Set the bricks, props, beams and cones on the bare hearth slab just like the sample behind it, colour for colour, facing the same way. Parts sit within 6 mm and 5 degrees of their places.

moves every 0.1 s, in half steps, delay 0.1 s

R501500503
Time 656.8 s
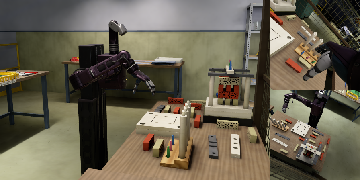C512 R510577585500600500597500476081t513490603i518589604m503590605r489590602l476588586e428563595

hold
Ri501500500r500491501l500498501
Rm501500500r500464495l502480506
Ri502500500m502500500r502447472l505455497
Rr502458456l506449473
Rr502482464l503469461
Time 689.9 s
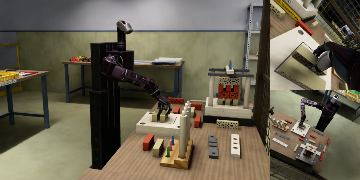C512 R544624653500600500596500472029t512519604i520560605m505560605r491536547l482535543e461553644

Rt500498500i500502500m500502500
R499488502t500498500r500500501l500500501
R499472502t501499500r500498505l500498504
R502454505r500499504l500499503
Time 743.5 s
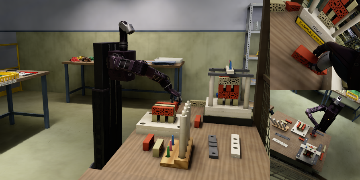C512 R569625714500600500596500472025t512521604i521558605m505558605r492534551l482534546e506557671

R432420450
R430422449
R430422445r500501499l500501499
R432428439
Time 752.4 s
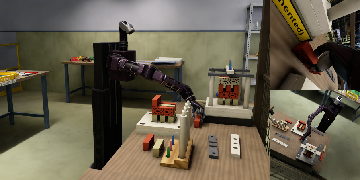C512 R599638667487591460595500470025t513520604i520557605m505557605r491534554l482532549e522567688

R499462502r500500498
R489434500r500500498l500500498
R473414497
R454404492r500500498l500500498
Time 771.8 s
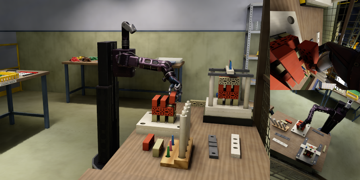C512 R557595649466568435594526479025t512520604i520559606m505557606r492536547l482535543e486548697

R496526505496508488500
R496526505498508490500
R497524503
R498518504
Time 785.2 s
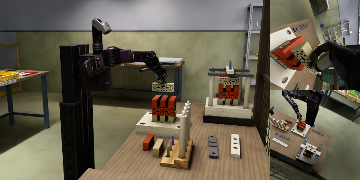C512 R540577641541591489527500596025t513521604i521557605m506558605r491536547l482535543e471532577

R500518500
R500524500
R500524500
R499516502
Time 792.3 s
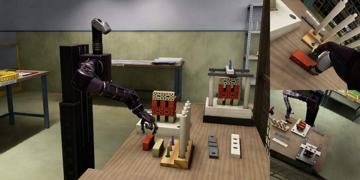C512 R516629585500600500596500471042t512512605i520566606m505566605r491534556l482533550e439557564

R497538503
R499528502
R499516502
hold
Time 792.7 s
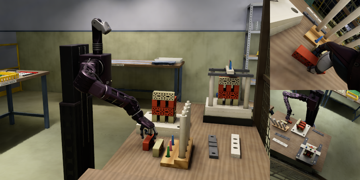C512 R516636585500600500595500470044t512511605i520567605m505568605r491534556l482533550e441559564

hold
hold
Rt500513500i500488500m500488500
hold
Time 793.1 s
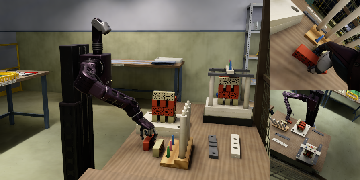C512 R516637585500600500595500470043t512511605i520567606m505567605r491534556l482533550e442559564

Rt500512500i500488500m500488500
Rt501503499i499499499m500500499r500500499
Rt501513496i499496498m500497497r500500498l501500498
Rt502523491i498491496m500492495r500500497
R501486503t502523492i499489497m500490496
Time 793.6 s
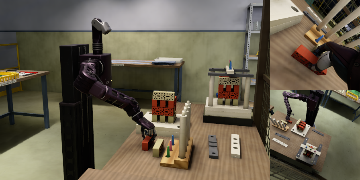C512 R516637585500600500595500470027t513520604i520559605m505560605r491534555l482533549e442559564

R501464503t502524491i499485496m499486495r500500498l500500498
R502436512500494500500t502523492r500500498
R503416529500484500500r500500498l500500498
R507410546500472500500t503524491r500500498l501501498
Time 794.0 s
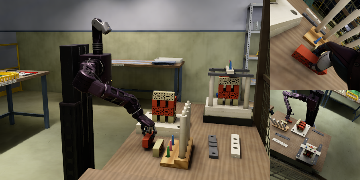C512 R516632585500600500596500471025t512522604i520559605m505559605r492534552l482533547e439558564

R510410560500464500500
R512416566500460500500m500488496r500500498l500501498e504470502
R513416568500460500500e513466501
R512416570500458500500
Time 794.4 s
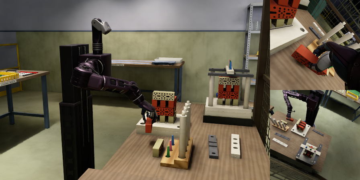C512 R518615595500600500600500492025t512522604i520558605m505559605r492534550l482534544e438553564

R512416570500458500500r500501498l500501499
R511416567500460500500
R512416570500460500500
R512416570500458500500
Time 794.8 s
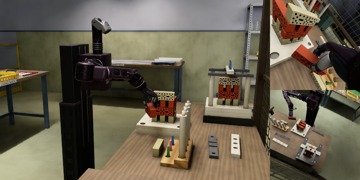C512 R520599608500600500598500519025t512522604i521558605m505559605r492535548l482535543e442546565

R512418570500458500500e539450516
R513416568500458500500r500501499e540450519
R513416568500460500500e543452522
R513420568502460501500
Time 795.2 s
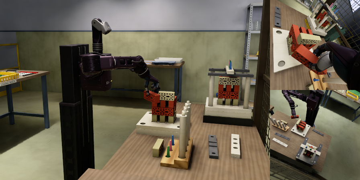C512 R522583621500600500589500546025t512522604i521558605m505559605r492535547l482535543e450537567

R515428567502460501500
R520438567500458500500
R525450565500458500500
R531466561500460500500
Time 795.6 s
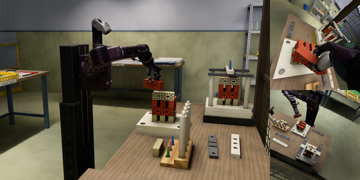C512 R525569633500600500573500568025t512522604i521558605m505559605r492536547l482535543e460530572

R539482557500460500500
R547502554500460500500e573504539
R555526551500460500500e577516543
R557546545500462500500e576532542
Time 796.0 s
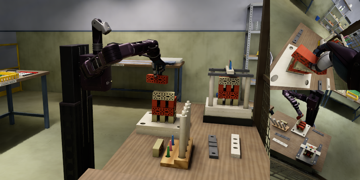C512 R532565644500600500552501586025t512522604i521558605m505559605r492536547l482535543e474529580

R554560538501466498500e570542540
R540564528501474498500e548544526
R521560517501484498500e529536514
R505544509
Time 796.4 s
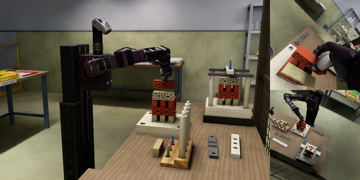C512 R543576652500600500531500595025t512522604i521558605m505559605r492536547l482535543e487536587

R498520504
hold
R499498502
hold
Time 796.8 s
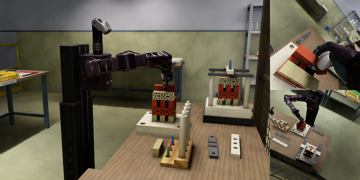C512 R544582653500600500528500596025t512522604i521558605m505559605r492536547l482535543e489539588

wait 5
R497496503
hold
hold
hold
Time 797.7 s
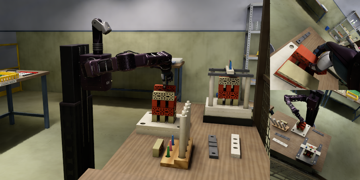C512 R544582653500600500528500596025t512522604i521558605m505559605r492536547l482535543e489539588

R499510502
R499522502
R500528500
R499524502
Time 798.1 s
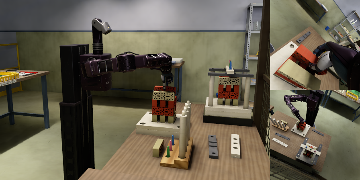C512 R544585652500600500528500596025t512522604i521558605m505559605r492536547l482535543e489540587

R497520501
R497516503
hold
R498502504
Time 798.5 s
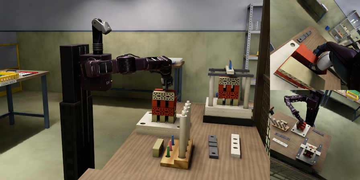C512 R544589652500600500528500596025t512522604i521558605m505559605r492536547l482535543e489542587

hold
hold
Rt502513496i499493498m500494498
Rt500499500i500499500m500499500
Rt500498500i500502500m500502500
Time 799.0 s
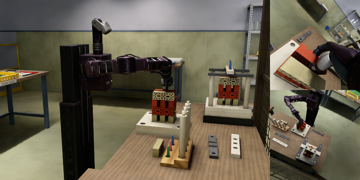C512 R544589652500600500528500596025t513521604i521558605m505559605r492536547l482535543e489543587

Rt500497500i500504500m500504500
Ri500504500m500504500
R499500502i500502500m500501500
R499492502t500498500r500500501l500500501
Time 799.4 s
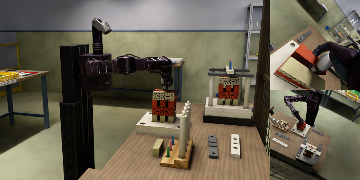C512 R544589652500600500528500596033t513518604i521563605m505563605r492536547l482535543e489543587

R497474503r500498505l500498504
R496452498500502500500
R496438490500506500500r500499503l500499502e484464496
R493442471500516500500i499500500m500501500r500500502l500500501
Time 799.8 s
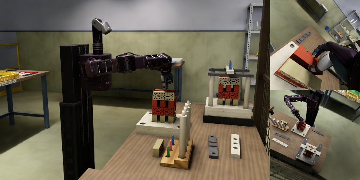C512 R544583652500600500529500596034t512516604i521563605m505562605r492534551l482533546e488541587

R488462452500528500500l500500501
R485484433500536500500r500500502
R485500427500540500500r500500503l501499503
R485510427500540500500
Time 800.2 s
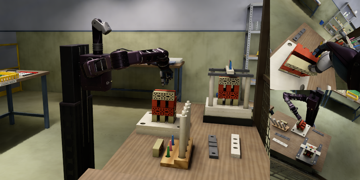C512 R542577643500600500543500590034t512516604i520563605m505563605r492534553l481534547e481536582

R484520428498540499500e440502462
R484530428498540499500e442502467
R484538430499540502500
R484544428500540500500
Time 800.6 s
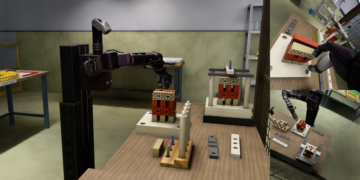C512 R539580628501600500566500575034t512516604i520563605m505563605r492534555l482533550e469536574

R484548428500538500500
R485552427500538500500
R484554428499540502500
R484556428497540501500
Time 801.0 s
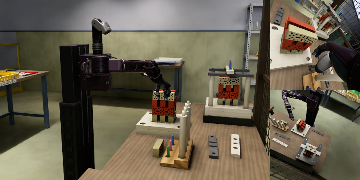C512 R536591612500600501585499553035t512516604i520563605m505563605r492534555l482533550e459541569

R484558428498540499500
R485558427498540499500e462522488
R485558427500540500500e467522491
R485558427500540500500e471522492
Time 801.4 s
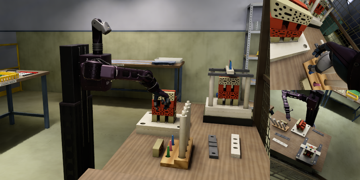C512 R533602598500600500596500528035t512516604i520563605m505563605r492534555l482533550e451546566

R485558427500540500500e474524494
R485558427498540499500e478524495
R485558427498540499500e480522496
R484556428498540499500
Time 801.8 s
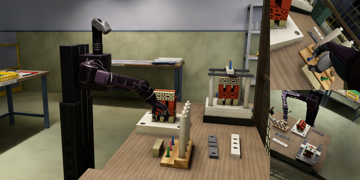C512 R531614583500600500600500501035t512516604i520563605m505563605r492534555l482533550e446550565

R485554431498538499500
R487548438498534499500
R490538452500528500500
R493524469500518500500
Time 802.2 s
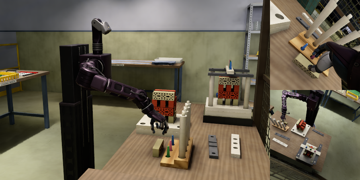C512 R528624570500600500597500477035t512516604i520563605m505563605r492534555l482533550e444554564

hold
R499502497497502501500
hold
hold
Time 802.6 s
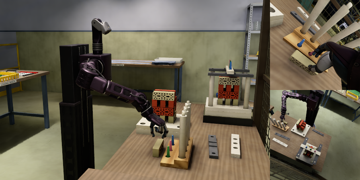C512 R527626567500600500596500471035t512516604i520563605m505563605r492534555l482533550e444555564

hold
R501514503t500495500i500505500m500505500
R501528503
R501540503
R500542500m500501500
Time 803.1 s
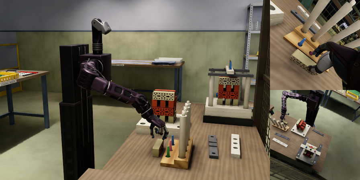C512 R528629567500600500596500471041t512513604i520566605m505567605r492534555l482533550e445556565

R500538500
R501528503
R501514503
R499504502
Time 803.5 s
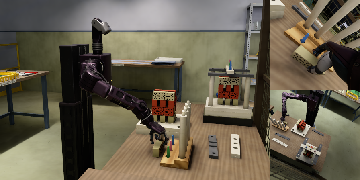C512 R528636567500600500596500472044t512511604i520568605m505568605r492534555l482533550e448559565

hold
hold
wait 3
R502498501
hold
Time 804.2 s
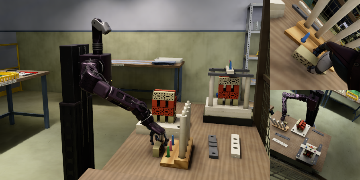C512 R528637567500600500596500471044t512511604i520568605m505568605r492534555l482533550e448559565

R501500503
hold
hold
R499498502t500512500i500488500m500488500
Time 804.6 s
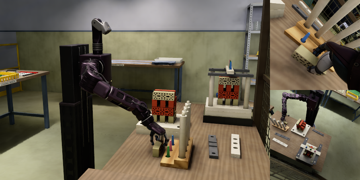C512 R528637567500600500596500471044t512511604i520568605m505568605r492534555l482533550e448559565

hold
Rt500512500i500488500m500488500
Rt500501500i500501500m500500499
Rt501511497i499497498m499497497r500500498l500501499
Rt502521493i499492497m499492496l500500498
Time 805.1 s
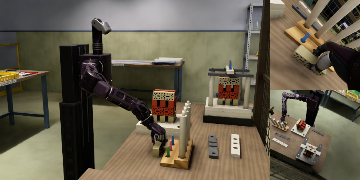C512 R528637567500600500596500471028t512518605i520559606m506559605r492534555l482533550e448559565

Rt503524492i499489497m499490496r500500497
Rt502525492i499486497m500487496l501500498
R501484503500498500500t502524492i498485496m500486496r500500498l501501498
R501460503500496500500i498486496m500487496r500500498
R500428504500492500500r500500498l500500498
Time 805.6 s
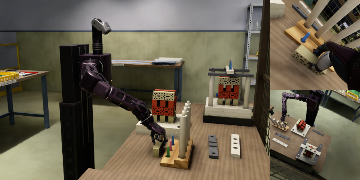C512 R528637567500600500596500472025t512521604i520558605m505558605r492534552l483533547e448559565

R500396511500488500500
R504384528500480500500t503525491r500500498l500500498
R510386550500472500500e487458501
R516398572500464500500
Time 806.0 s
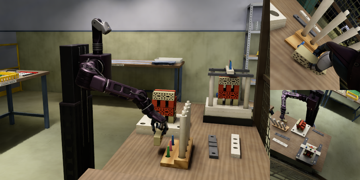C512 R528623567500600500597500477025t512521604i519558605m505558605r492534550l482533545e443554564

R518410586500460500500t502525491r499501499l500501499
R518418596500458500500
R519422599500458500500
R520422602500458500500r500501499l500501499
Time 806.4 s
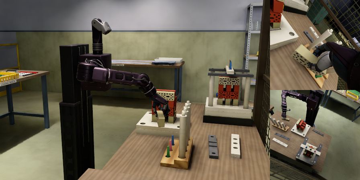C512 R531602583500600499600500504024t512521604i519558605m506558605r491534548l482534544e444547565

R521424600502458501500e544462514
R519424599502458501500e547458517
R519424599500458500500
R519422601500458500500
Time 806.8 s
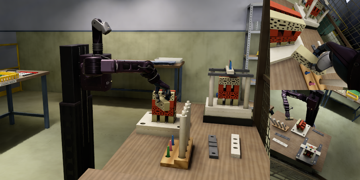C512 R535588602500600500595500532024t512521604i519558605m506558605r492535547l482535543e452540567

R519424599500458500500
R520428597500458500500
R519432599502458501500e564464540
R518442598502458501500e563470541
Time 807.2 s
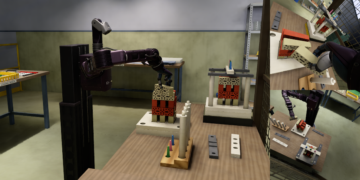C512 R539574620500600499582500557024t512521604i519558605m506558605r492535547l482535543e464533573

R518452596500458500500e562478543
R518470596500458500500e565488547
R518486596500460500500e566496549
R518506596500460500500e564508548
